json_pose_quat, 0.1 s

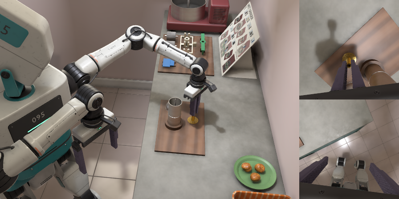R 368 61 266, 0 0 -100, 0 -100 0, 128. L 375 626 68, 0 0 -100, 0 -100 0, 13. Base. Camera 941 -350 1122, -49 57 -66, 76 65 0
{"right": {"position": [0.368, 0.061, 0.266], "rotation": [0.000, -1.000, 0.000, 0.000], "gripper": 0.128}, "left": {"position": [0.375, 0.626, 0.068], "rotation": [0.002, -1.000, 0.000, 0.000], "gripper": 0.013}, "base": [0.000, 0.000, 0.000]}

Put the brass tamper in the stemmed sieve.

{"left": {"position": [0.375, 0.626, 0.099], "rotation": [0.001, -1.000, 0.000, 0.000], "gripper": 0.000}}
